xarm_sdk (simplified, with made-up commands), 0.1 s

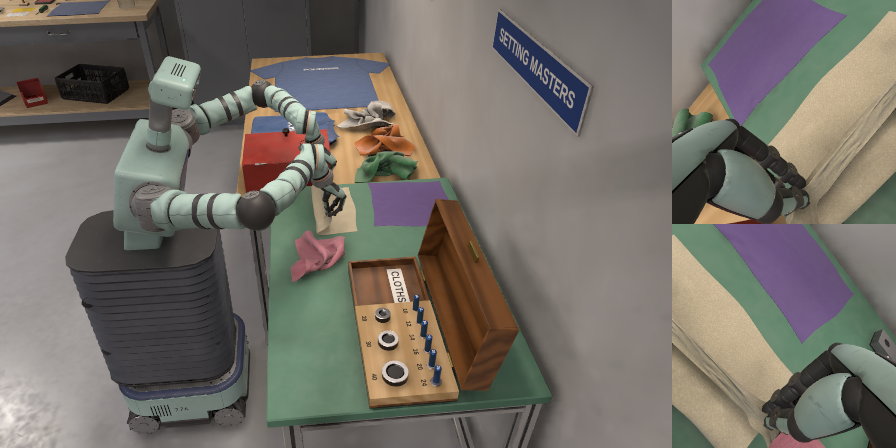R 572 -103 921, -27 -1 -96, 96 5 -27, 0, tips 11 35 104, 18 40 105, 3 41 105. L 564 101 914, -29 1 -96, -96 2 29, 0, tips 14 -30 105, 19 -41 105, 3 -36 104. Base. Camera 482 -1397 1847, 7 80 -60, 100 -10 -2
right.set_servo_cartesian([571.6, -103.3, 920.8, -164.1, 0.0, 93.1])
right.set_gripper_position(0)
right.move_thumb(11.0, 34.7, 104.3)
right.move_index(17.8, 39.6, 104.7)
right.move_middle(3.3, 40.7, 105.3)
left.set_servo_cartesian([564.3, 100.6, 914.4, 163.4, -0.1, -91.3])
left.set_gripper_position(0)
left.move_thumb(14.0, -30.4, 104.8)
left.move_index(18.7, -41.2, 105.1)
left.move_middle(3.0, -36.1, 104.0)
base.move(0.0, 0.0, 0.0)

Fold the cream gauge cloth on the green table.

right.set_servo_cartesian([585.7, -104.8, 908.3, -161.8, 0.2, 92.6])
right.move_thumb(16.4, 63.8, 88.4)
right.move_index(15.1, 21.3, 93.9)
right.move_middle(4.4, 31.2, 100.0)
left.set_servo_cartesian([576.2, 102.1, 905.8, 161.3, 0.1, -91.3])
left.move_thumb(14.5, -45.5, 99.1)
left.move_index(16.7, -31.8, 100.8)
left.move_middle(3.6, -34.4, 103.1)
base.move(-0.1, 0.1, 0.0)
